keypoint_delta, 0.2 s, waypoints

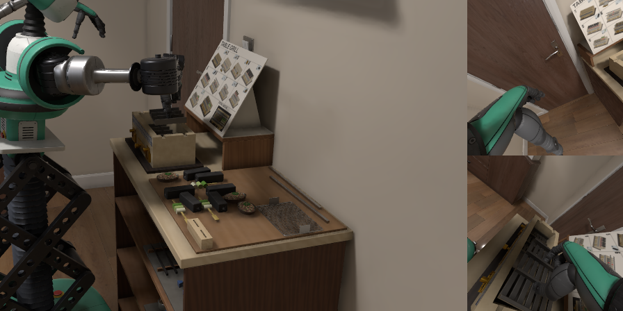R -205 528 1848, 8 100 1, -28 1 96, 28, tips 17 17 125, 16 75 126, 6 45 62, -10 43 56, -22 42 51. L -572 337 2269, 0 100 0, -85 0 -53, 96, tips 15 12 123, 21 -106 124, 4 -106 125, -13 -107 122, -28 -104 102. Base. Camera 1525, 2 34 94, 100 -5 0

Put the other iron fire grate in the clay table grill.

R498509505497501520500500488t502527494i501474492m500500500r500500500l500500500 L499499499501500500501500500 B500500500
